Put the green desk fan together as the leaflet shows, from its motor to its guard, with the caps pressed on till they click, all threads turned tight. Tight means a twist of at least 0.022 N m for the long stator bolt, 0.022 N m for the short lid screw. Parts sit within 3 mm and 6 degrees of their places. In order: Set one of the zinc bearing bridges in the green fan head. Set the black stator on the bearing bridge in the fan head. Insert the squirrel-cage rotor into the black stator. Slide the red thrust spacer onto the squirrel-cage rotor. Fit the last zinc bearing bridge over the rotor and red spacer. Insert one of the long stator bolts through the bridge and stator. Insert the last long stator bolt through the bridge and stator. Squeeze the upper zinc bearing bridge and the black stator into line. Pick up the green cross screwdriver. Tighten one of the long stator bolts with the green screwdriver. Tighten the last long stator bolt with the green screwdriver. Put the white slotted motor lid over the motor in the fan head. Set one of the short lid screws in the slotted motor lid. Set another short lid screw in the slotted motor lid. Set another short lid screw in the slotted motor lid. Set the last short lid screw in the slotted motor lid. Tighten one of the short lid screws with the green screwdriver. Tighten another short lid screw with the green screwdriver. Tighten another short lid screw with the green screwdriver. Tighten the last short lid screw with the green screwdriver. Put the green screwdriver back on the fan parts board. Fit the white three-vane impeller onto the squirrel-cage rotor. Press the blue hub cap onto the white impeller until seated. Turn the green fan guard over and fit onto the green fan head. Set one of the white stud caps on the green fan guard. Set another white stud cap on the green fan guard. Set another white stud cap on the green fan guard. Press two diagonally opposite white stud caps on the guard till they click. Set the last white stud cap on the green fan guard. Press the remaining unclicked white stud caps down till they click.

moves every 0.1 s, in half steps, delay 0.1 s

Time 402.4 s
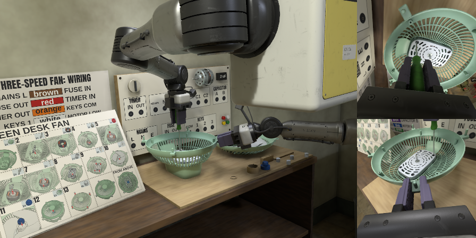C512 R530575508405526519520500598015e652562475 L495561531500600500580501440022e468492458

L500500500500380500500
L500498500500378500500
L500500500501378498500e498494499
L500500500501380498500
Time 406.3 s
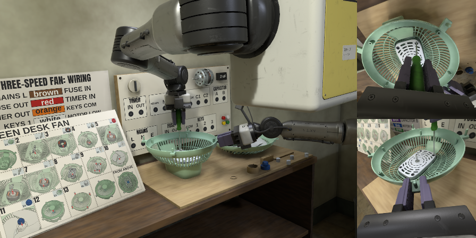C512 R530575508405526519520500598015e652562475 L495562531500600501600500491022e468492458

L501504498499626502500e503502502
L502504497499624502500
L502504497500624500500
L500504497498618499500e498506499
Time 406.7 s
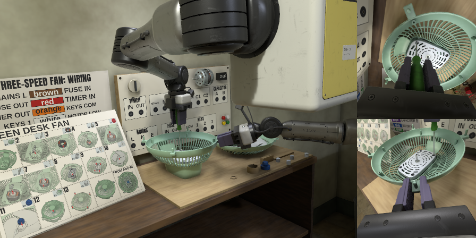C512 R530575508405526519520500598015e652562475 L495562531499600501556501417022e467493457

L501504498498576499500
L501504498498530499500
hold
hold
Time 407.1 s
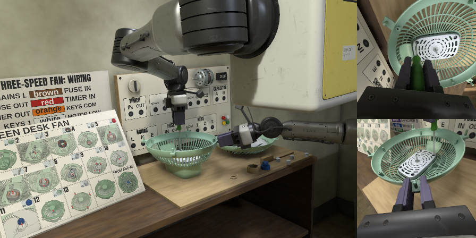C512 R530575508405526519520500598015e652562475 L495562531500600500525500403022e468493457

L502504497500550500500
L502504497500600500500
L501504498498622499500e500504497
L501504498498624499500
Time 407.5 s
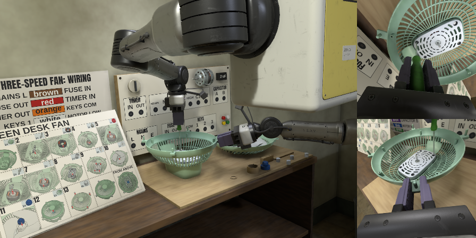C512 R530575508405526519520500598015e652562475 L495562531500600501470501405022e467494457

L501504498498626499500
L501504498498626499500e500504497
L500504497498624499500
L501504496500616500500
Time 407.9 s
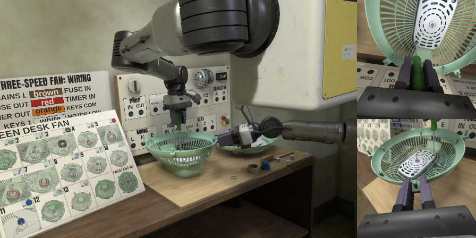C512 R530575508405526519520500598015e652562475 L495562531500600500407500464022e467494457

L500504497500576500500
hold
hold
hold
